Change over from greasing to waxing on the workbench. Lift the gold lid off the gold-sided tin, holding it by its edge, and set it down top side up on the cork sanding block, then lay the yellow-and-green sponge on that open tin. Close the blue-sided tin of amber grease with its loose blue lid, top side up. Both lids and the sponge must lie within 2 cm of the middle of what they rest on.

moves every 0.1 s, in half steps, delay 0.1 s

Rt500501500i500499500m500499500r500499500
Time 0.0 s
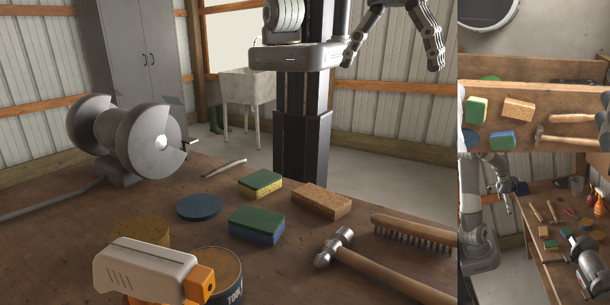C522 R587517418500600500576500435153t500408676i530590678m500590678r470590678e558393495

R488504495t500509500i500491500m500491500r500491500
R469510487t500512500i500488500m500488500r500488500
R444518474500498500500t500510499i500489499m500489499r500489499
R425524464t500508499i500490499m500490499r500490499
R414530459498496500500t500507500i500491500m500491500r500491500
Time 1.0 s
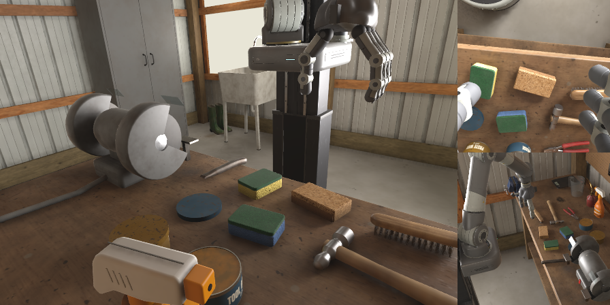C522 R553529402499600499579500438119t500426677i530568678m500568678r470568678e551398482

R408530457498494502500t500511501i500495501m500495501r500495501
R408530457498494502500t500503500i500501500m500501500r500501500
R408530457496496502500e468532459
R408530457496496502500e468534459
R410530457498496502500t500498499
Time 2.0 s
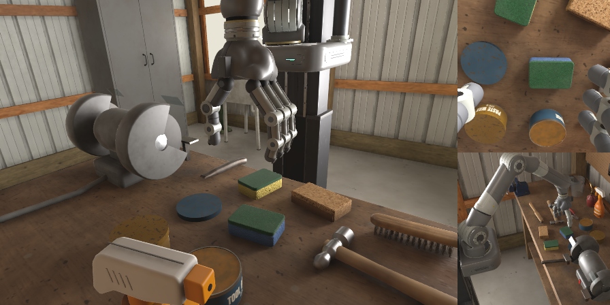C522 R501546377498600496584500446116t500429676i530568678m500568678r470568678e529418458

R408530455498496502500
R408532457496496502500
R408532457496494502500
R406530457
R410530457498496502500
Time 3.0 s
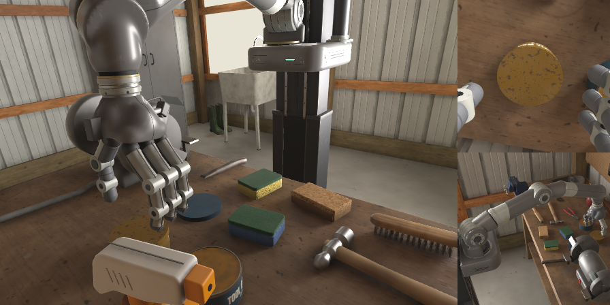C522 R456562356498600495587499451116t500429676i530568678m500568678r470568678e503463443

R498498498498498502500
hold
hold
R500510500
R500524500
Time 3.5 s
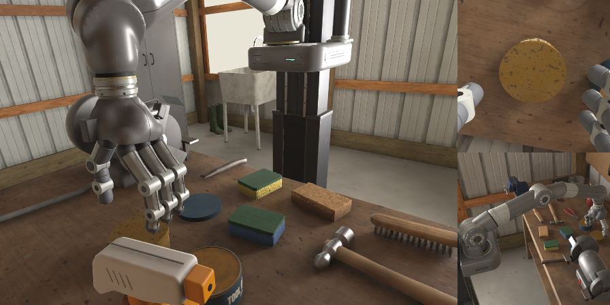C522 R455562355497600494588499452116t500429676i530568678m500568678r470568678e502464443

R500542500498500500500
R500552500
R500550500
R500540500
R500524500
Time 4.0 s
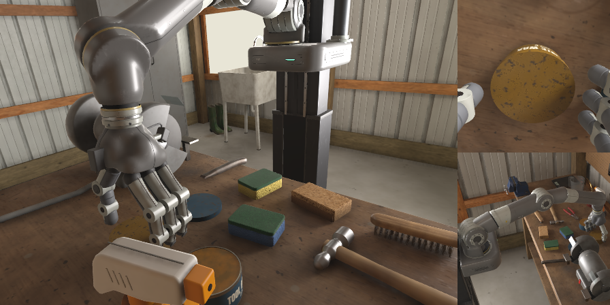C522 R455574355497600493588499452116t500429676i530568678m500568678r470568678e502471442

hold
hold
hold
hold
Rt500506500i500495500m500495500r500495500
Rt500513500i500488500m500488500r500488500
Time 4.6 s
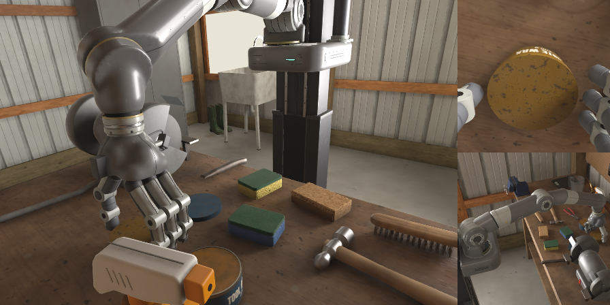C522 R455576355497600493588499452116t500429676i530568678m500568678r470568678e501473442

Ri500488500m500488500r500488500
Ri500488500m500488500r500488500
Rt500494500i500501500m500499500r500501500
Rt500498500i500501500m500498500r500501500
Rt500504501i500500501m500497500r500500501
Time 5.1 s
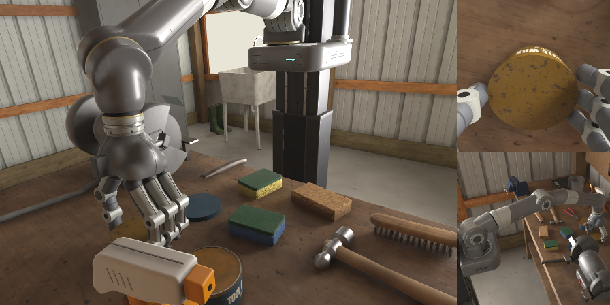C522 R455576355497600493588499452100t500436676i530556678m500559678r470556678e501473442

Rt500512500i500493500m500491500r500493500
R500496500i500493500r500493500
R502476500502502498500t500510500i500494499m500489500r500494499
R508456501502500498500t500510500i500495500m500487500r500495500
R533452509500492500500
